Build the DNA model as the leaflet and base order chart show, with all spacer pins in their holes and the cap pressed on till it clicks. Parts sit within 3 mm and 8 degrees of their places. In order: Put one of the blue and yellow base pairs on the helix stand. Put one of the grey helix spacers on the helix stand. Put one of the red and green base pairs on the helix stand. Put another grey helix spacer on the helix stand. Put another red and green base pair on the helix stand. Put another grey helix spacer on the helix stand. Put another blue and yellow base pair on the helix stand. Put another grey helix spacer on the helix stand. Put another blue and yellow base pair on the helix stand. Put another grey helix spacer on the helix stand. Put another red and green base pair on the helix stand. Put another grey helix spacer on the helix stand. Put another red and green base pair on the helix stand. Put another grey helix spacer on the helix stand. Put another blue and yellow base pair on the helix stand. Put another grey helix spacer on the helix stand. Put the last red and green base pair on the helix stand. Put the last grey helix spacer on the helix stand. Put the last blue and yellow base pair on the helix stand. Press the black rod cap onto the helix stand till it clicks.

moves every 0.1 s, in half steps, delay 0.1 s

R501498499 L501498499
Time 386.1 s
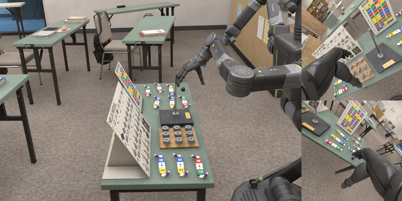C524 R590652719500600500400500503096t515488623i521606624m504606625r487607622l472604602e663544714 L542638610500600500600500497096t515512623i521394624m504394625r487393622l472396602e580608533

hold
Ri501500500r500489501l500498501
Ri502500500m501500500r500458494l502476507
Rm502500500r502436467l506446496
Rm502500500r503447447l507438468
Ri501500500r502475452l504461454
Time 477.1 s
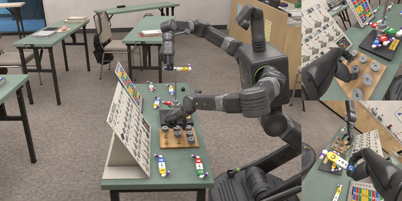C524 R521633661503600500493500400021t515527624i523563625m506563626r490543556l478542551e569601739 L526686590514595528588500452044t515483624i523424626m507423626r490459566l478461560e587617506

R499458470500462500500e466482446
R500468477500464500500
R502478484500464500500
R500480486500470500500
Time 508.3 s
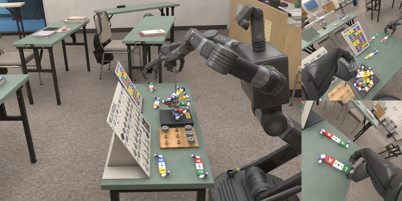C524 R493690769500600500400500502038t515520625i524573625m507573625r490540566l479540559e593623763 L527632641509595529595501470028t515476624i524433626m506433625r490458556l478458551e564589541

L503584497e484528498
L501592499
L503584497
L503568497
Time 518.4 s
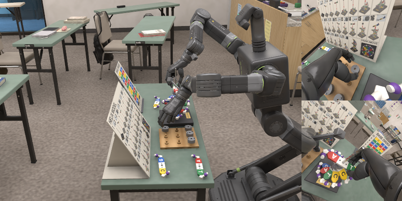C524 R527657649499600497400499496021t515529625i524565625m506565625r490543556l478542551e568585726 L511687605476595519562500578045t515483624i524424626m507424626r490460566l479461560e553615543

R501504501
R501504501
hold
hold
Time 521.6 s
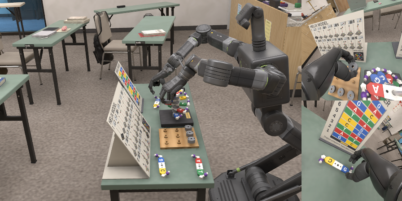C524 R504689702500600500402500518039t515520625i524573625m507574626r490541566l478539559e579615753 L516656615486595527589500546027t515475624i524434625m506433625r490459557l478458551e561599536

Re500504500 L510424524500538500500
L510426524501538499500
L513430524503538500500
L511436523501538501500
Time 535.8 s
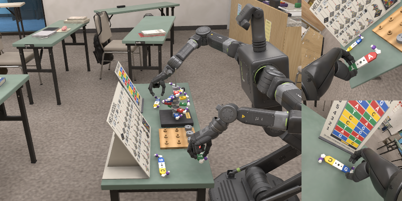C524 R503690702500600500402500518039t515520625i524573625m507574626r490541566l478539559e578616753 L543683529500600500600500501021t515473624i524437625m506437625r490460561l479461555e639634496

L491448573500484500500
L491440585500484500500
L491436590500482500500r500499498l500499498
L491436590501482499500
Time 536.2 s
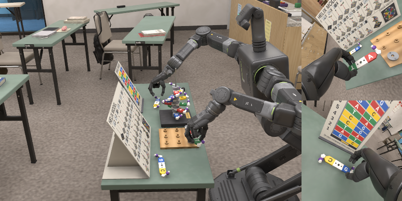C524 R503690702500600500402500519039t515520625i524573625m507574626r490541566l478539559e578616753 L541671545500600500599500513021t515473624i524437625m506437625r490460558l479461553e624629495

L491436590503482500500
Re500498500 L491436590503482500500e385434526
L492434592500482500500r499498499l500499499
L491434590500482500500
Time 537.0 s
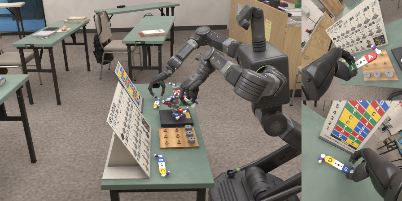C524 R503690702500600500402500519039t515520625i524573625m507574626r490541566l478539559e578616753 L537645583499600502592500539021t515473624i524437625m506437625r490458556l478459551e580600515

L492436589501482499500
L492438589503482500500e463420596
L492436589501484501500e485406602
L494438585501484501500e498414600
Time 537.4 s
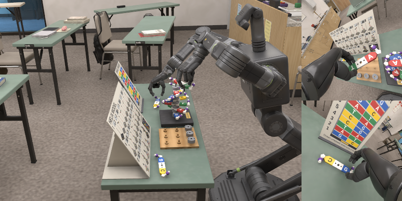C524 R503690702500600500402500518039t515520625i524573625m507574626r490541566l478539559e579616753 L535632602499600502586500551021t515473624i524437625m506437625r490458556l478459551e571582536

L494442579501484501500e494440596
L492452566501484501500e495456583
L494462559501486501500e508456576
L494468568501490501500e507464581
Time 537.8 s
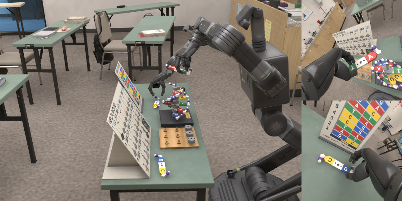C524 R503690702500600500402500518039t515520625i524573625m507574626r490541566l478539559e578616753 L533622618498600502580500560021t515473624i524437625m506437625r490458556l478459551e572571555

L494472579e495480586
L494490573e488494573
L495510555
L498522527
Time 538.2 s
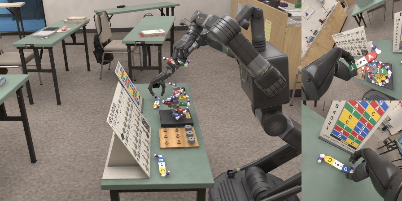C524 R503690702500600500402500519039t515520625i524573625m507574626r490541566l478539559e578616753 L532620633498600502579500562021t515473624i524437625m506437625r490458556l478459551e570568570

L500524506
L503516497
hold
hold
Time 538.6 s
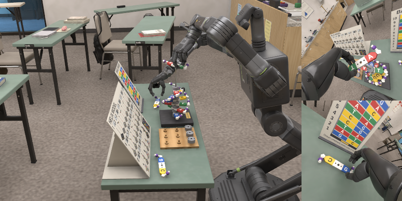C524 R503690702500600500402500518039t515520625i524573625m507574626r490541566l478539559e578616753 L532624634498600502579500562021t515473624i524437625m506437625r490458556l478459551e569570571

hold
hold
hold
L503498494
hold
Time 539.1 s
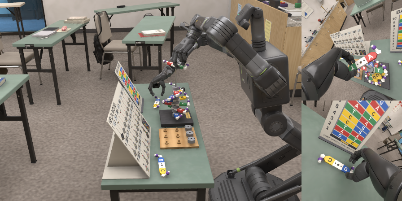C524 R503690702500600500402500519039t515520625i524573625m507574626r490541566l478539559e578616753 L532624634498600502579500562021t515473624i524437625m506437625r490458556l478459551e569570571

L503498494
hold
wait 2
L501500499
L501502501500502500500
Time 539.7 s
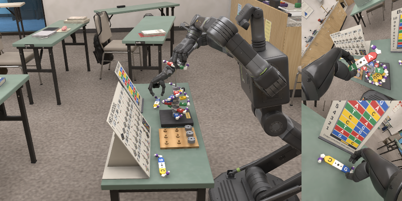C524 R503690702500600500402500518039t515520625i524573625m507574626r490541566l478539559e578616753 L532624634498600503579500562021t515473624i524437625m506437625r490458556l478459551e569570571

L500506503
L501508501
L501508499
L503508497
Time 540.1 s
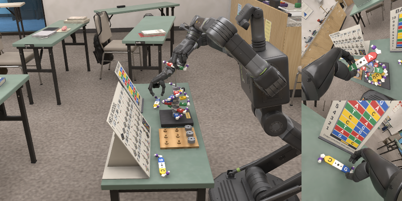C524 R503690702500600500402500518039t515520625i524573625m507574626r490541566l478539559e578616753 L531625634498600502579500561021t515473624i524437625m506437625r490458556l478459551e568570571

L503508497
L503510497
L500508497
hold
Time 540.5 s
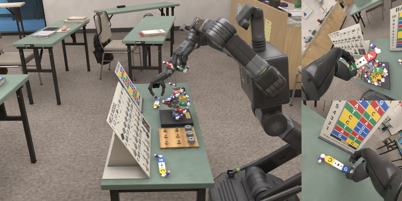C524 R503690702500600500402500518039t515520625i524573625m507574626r490541566l478539559e578616753 L532627634498600502579500561021t515473624i524437625m507437625r490458556l478459551e568571571

L501502499
hold
hold
L501500499
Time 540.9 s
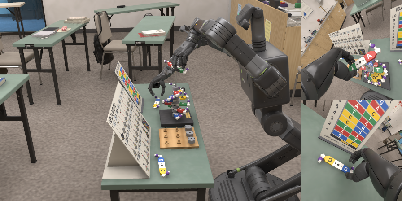C524 R503690702500600500402500518039t515520625i524573625m507574626r490541566l478539559e578616753 L531628634498600503579500561021t515473624i524437625m507437625r490458556l478459551e567571571

L499500499
L500500497
Lt504480494m499511495r500499499l500499500
L506500497
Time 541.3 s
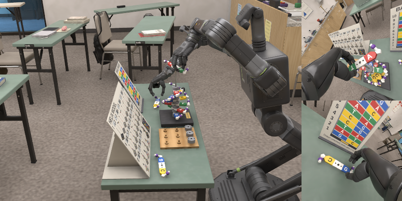C524 R503690702500600500402500518039t515520625i524573625m507574626r490541566l478539559e578616753 L531628634498600503579500561021t514473624i524437625m507437625r490458556l478459551e567571571

hold
L506498500
hold
L501498501
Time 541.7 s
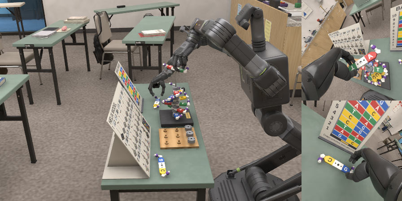C524 R503690702500600500402500518039t515520625i524573625m507574626r490541566l478539559e578616753 L532628634498600502579500561021t516473624i524437625m506438624r490457556l478458551e567571571

L497498500
hold
L497498497
L500498497
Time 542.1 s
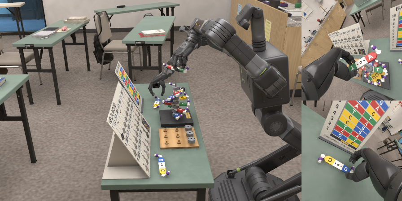C524 R503690702500600500402500518039t515520625i524573625m507574626r490541566l478539559e578616753 L531628634498600502579500561021t515473624i524437625m506438624r490457556l478458551e567571571

L503498497
hold
hold
hold
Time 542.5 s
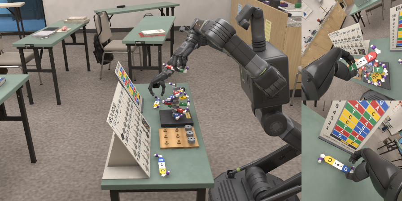C524 R503690702500600500402500519039t515520625i524573625m507574626r490541566l478539559e578616753 L531628634498600502579500561021t516473624i524437625m506438624r490457556l478458551e567571571

L503510497
L503526497501502501500
L503550497e489512503
L501562496
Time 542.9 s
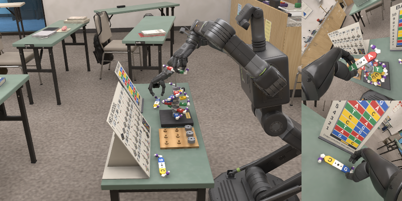C524 R503690702500600500402500519039t515520625i524573625m507574626r490541566l478539559e578616753 L532632634498600503580500560021t516473624i524437625m506438624r490457556l478458551e566573571

L503566497
L503562497
L503546497
L503532497t501479494m500509497
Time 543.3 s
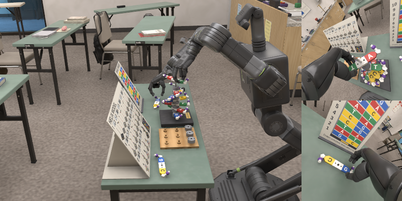C524 R503690702500600500402500519039t515520625i524573625m507574626r490541566l478539559e578616753 L532645634498600503580500560021t516473624i524437625m506438624r490457556l478458551e563576572

L503520497500500500500
L501514499
L501508499
L501506499
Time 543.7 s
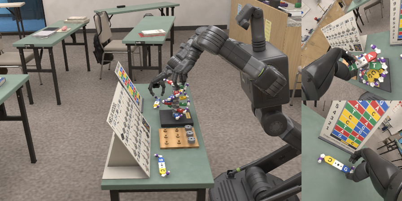C524 R503690702500600500402500518039t515520625i524573625m507574626r490541566l478539559e578616753 L532651634498600503580500560021t516473624i524437625m507437625r490457556l478458551e561579573

hold
L503500497
hold
hold
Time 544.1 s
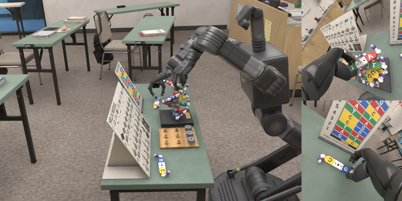C524 R503690702500600500402500518039t515520625i524573625m507574626r490541566l478539559e578616753 L532652634498600503580500560021t516473624i524437625m507437625r490457556l478458551e560579573

hold
Lt500487497i499507498m500507498
Lt500497499i500502499m500502499
Lt500501500i500499500m500499500
Lt500501500i500498500m500498500
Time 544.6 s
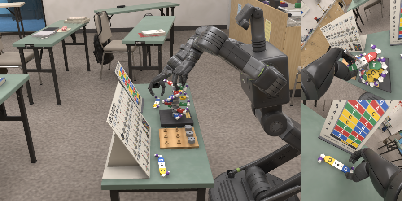C524 R503690702500600500402500519039t515520625i524573625m507574626r490541566l478539559e578616753 L532652634498600503580500560022t516474624i524437625m507437625r490457556l478458551e560579573

Lt500501500i500498500m500498500
Lt500502500i500497500m500497500
Lt500506500i500493500m500492500r500501502l500501501
Li500493500r500502506l501503503
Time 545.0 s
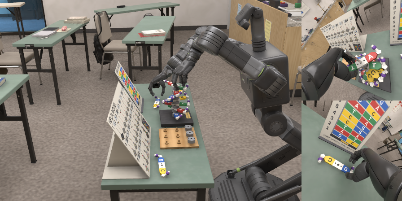C524 R503690702500600500402500519039t515520625i524573625m507574626r490541566l478539559e578616753 L532651634498600503580500560027t516476624i524434625m507434625r490457556l478458551e560579573

Lt500503500r500501504l500501504
Lr500503504l501502504
L501490499t499502500i500497500m499497500r500501505l501501506
L501470499i500496500m499496500
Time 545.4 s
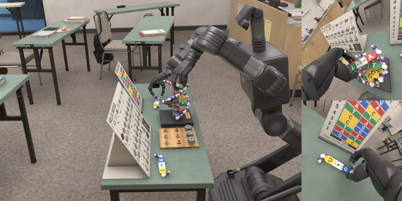C524 R503690702500600500402500518039t515520625i524573625m507574626r490541566l478539559e578616753 L532651634498600503580500560038t516480625i524428625m507427625r490459560l478460554e560579573

L500450497e518478493
L500442489r500500502
L502448473r500500501
L500470446
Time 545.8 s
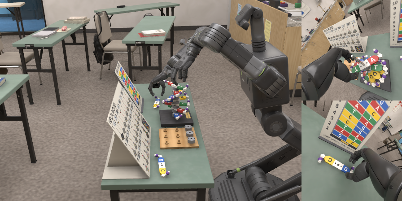C524 R503690702500600500402500519039t515520625i524573625m507574626r490541566l478539559e578616753 L531642633497600503580500560044t515482625i524424625m506424625r490460565l479461559e564575569

L500492429501502499500
L505512436503506500500
L506524455503514503500
L509532469504524504500e506516446
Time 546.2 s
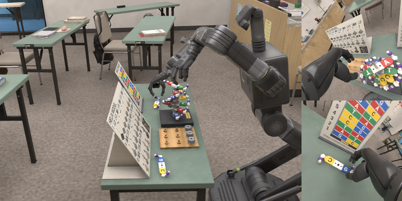C524 R503690702500600500402500518039t515520625i524573625m507574626r490541566l478539559e578616753 L532641620498600504582499558044t515482625i524424625m506423625r490460566l479461559e566577555

L510536476507532504500
L513540479510536504500
L511544480510538504500
L511548480510538504500
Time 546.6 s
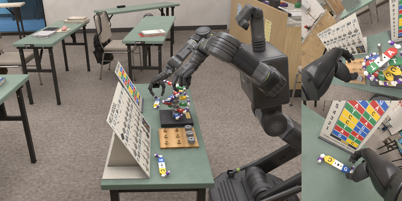C524 R503690702500600500402500519039t515520625i524573625m507574626r490541566l478539559e579616753 L533650616496599510593500537044t515482625i524424625m506423625r490460566l479461559e567583542

L511552480510538501500
L511554480510536501500e512554435
L511556480511536503500e517558432
L514560477513538502500e526562432
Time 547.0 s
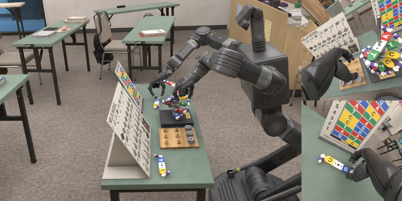C524 R503690702500600500402500518039t515520625i524573625m507574626r490541566l478539559e579616753 L535661613498598518599500511044t515482625i524424625m506423625r490460566l479461559e569595528

L516564476511538500500
L513568476510536499500
R501498499 L513568476510536499500
L511564477510532499500
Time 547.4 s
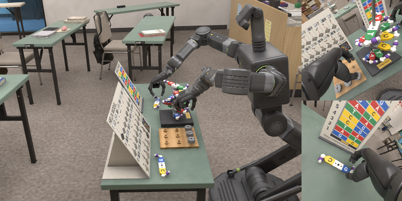C524 R503690702500600500402500518039t515520625i524573625m507574626r490541566l478539559e579616753 L538673609504597524599499486044t515482625i524424625m506423625r490460566l479461559e574605518

L511554480508526500500
L510538487506518500500
L506524492503512500500e510510490
Le503498497
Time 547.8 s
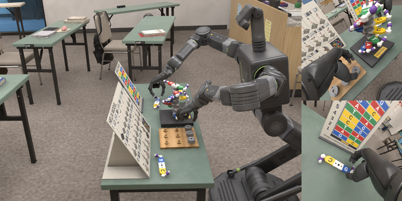C524 R503690702500600500402500518039t515520625i524573625m507574626r490541566l478539559e578616753 L540685605510595528594500467044t515482625i524424625m506423625r490460566l479461559e580615511

hold
hold
hold
hold
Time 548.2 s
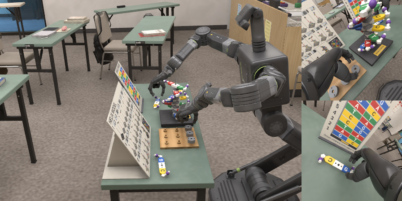C524 R503690702500600500402500518039t515520625i524573625m507574626r490541566l478539559e578616753 L540686605511595529594500465044t515482625i524424625m506423625r490460566l479461559e580615510

hold
L501498501
hold
L501498501
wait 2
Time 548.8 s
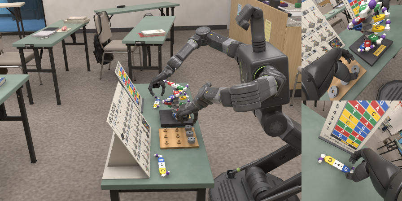C524 R503691702500600500402500519039t515520625i524573625m507574626r490541566l478539559e578616753 L540686605511595529594500465044t515482625i524424625m506423625r490460566l479461559e580615511

L501508499501500499500
L501516499
L501524499
L503528500
L503526500
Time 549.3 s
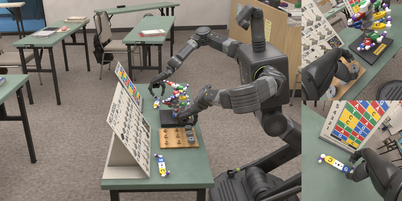C524 R503691702500600500402500519039t515520625i524573625m507574626r490541566l478539559e578616753 L540690605511595529594500465044t515482625i524424625m506423625r490460566l479461559e579618511

L501520499t500497500i500502500m500503500
L500514500t500494500i500505500m500505500
L501510499
Lt500495500i500504500m500505500
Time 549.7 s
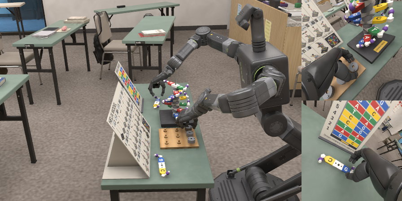C524 R503690702500600500402500518039t515520625i524573625m507574626r490541566l478539559e578616753 L540695605511595529594500465037t515479625i524427625m506427625r490460566l479461559e578621511

Lt500496500i500504500m500505500
Lt500496500i500504500m500505500
L501498501t500500499i500504500m501500500
Lt500496499i499501500m500502499
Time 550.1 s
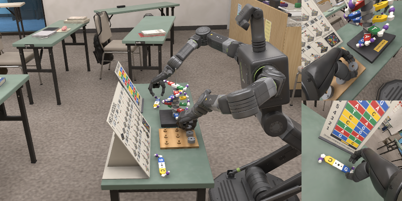C524 R503690702500600500402500518039t515520625i524573625m507574626r490541566l478539559e578616753 L540695605511595529594500465031t515476625i524431625m506431626r490460566l479461559e578621511

Lt501487497i499504499m500506498r500499498l500499499
Lt502479495i499507498m500510497r500500497l501500497
L503494500t502477493i499510497m500511496
L503474500r500500497l501500497
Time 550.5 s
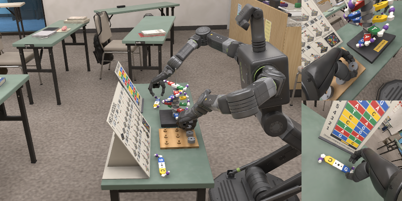C524 R503691702500600500402500519039t515520625i524573625m507574626r490541566l478539559e578616753 L540695605511595529594500465029t515475624i524431625m506431625r490459564l479461558e578621511

L501446501m499511496r500500497l501500497e508460500
L499416504500498500500t502479494
L497398508500496500500r500500497l500500498
L497388514500494500500
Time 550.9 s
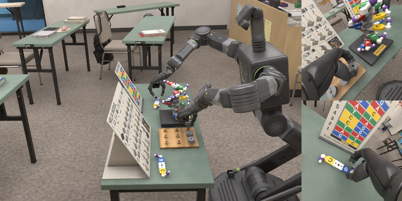C524 R503690702500600500402500519039t515520625i524573625m507574626r490541566l478539559e578616753 L540682606511595529594500466028t515474624i524431625m506431625r490460560l480461554e581611511

L496386521500494500500r500499497l500499498e507434518
L493386527500492500500e504428524
L490390530500492500500e501432530
L490392532499490499500r500499499l500499499e497438534
